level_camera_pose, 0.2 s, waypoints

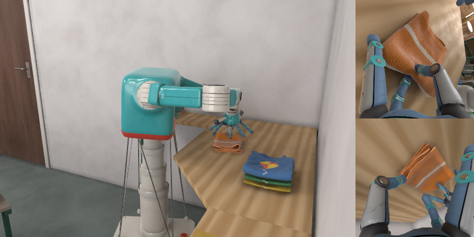R 257 454 1328, 8 92 39, 23 -40 89, 46, tips 0 -30 123, 96 0 109, 0 30 123, -96 0 109. L 275 526 1490, -15 66 -74, -13 -75 -65, 5, tips 0 9 122, 82 0 120, 0 -9 122, -80 0 120. Base. Camera 564, 0 28 96, 100 0 0
R564614582508592539523460589046t500500500i500500500m500500500r500500500 L569631623485566426487425435005t500500500i500500500m500500500r500500500 B500500500

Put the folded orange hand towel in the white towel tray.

Rr499500499 L569631623487568428487427433000t500477482i503500497m500533471r504500502
